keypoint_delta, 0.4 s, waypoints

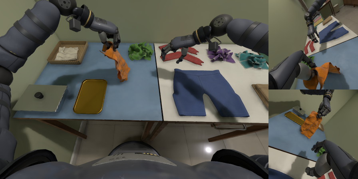R 191 393 439, -13 99 4, -96 -14 26, 60, tips 15 9 124, 24 84 125, 7 84 126, -10 40 66, -21 39 59. L -94 319 429, 10 99 4, -95 10 -30, 0, tips 13 -35 125, 21 -48 125, 8 -50 126, -10 -43 56, -22 -42 51. Base. Head 0 57. Camera 515, 0 84 54, 100 0 0

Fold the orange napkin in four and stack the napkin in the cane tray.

R499500500502499500502500499t500500500m500500500r500500500l501500499 L467450512508499504505497511t504472489i499513495m496512493r500500500l500500500 B500500500 E500498
